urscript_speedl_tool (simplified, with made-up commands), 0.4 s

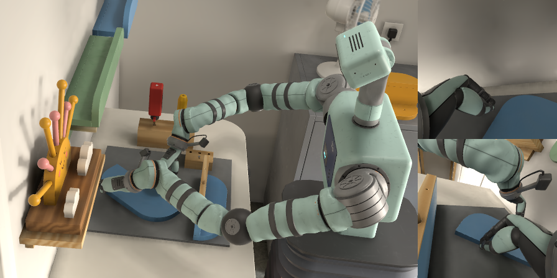R 5 1118 1335, 21 94 -26, -78 0 -63, 0, tips 11 35 104, 15 44 106, 5 37 58. L -173 1120 1305, -20 79 58, 94 0 33, 0, tips 10 -35 104, 16 -42 105, 5 -37 55. Base. Camera 1174, 6 57 82, 99 -11 0

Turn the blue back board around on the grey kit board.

right: speedl(in_tool([-0.030, 0.022, -0.019, -0.09, -0.01, 0.26]), a=5)
right: rq_move(254)
right: set_thumb([0.000, 0.000, 0.000])
right: set_index([0.000, 0.000, 0.000])
right: set_middle([0.000, 0.000, 0.000])
left: speedl(in_tool([-0.040, 0.027, -0.043, -0.16, -0.05, 0.22]), a=5)
left: rq_move(255)
left: set_thumb([0.000, 0.000, 0.000])
left: set_index([0.000, -0.005, -0.001])
left: set_middle([0.000, -0.001, 0.004])
set_base([0.000, 0.000, 0.000])
